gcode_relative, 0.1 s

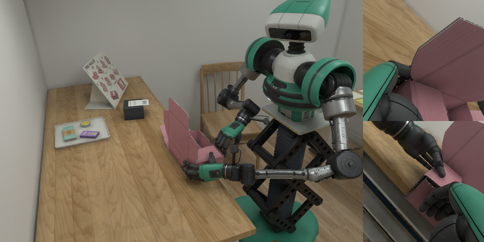R 362 58 889, 24 8 -97, 91 32 25, 50, tips 15 14 124, 21 79 125, 4 79 125, -12 80 122, -28 82 109. L 529 98 928, 3 -99 -13, -98 -6 17, 96, tips 9 17 119, 21 -97 126, 4 -107 125, -13 -107 122, -28 -104 102. Base. Camera 907 963 1605, -30 -83 -47, -93 36 -2

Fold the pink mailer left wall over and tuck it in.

T1 G91 G1 X3.5 Y0.5 Z-0.1 A0.0 B0.0 C0.0 S50.6
T1 M100 (ring) -0.9 -1.1 0.0
T2 G91 G1 X-0.1 Y0.0 Z-3.2 A0.0 B-1.1 C0.0 S89.5
T2 M100 (thumb) 2.4 -0.4 0.6
